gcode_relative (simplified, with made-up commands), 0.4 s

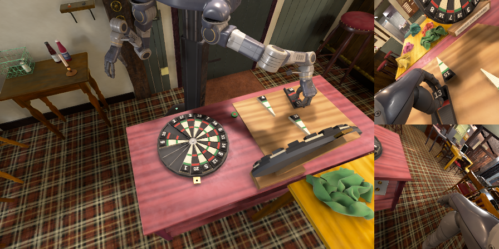R 335 -266 184, 0 0 -100, 100 0 0, 96, tips 15 -12 123, 21 106 124, 4 106 125, -13 107 122, -28 104 102. L -24 724 75, 0 0 -100, -68 -73 0, 21, tips 14 -29 124, 24 -64 125, 6 -65 124, -9 -40 59, -21 -40 53. Base. Camera 904 545 887, -49 -31 -82, -50 87 -3

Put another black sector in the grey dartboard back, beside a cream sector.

T2 G91 G1 X54.6 Y-28.2 Z23.0 A-0.3 B-0.2 C-5.9 S6.2
T2 M100 (ring) -0.9 -1.0 -0.4
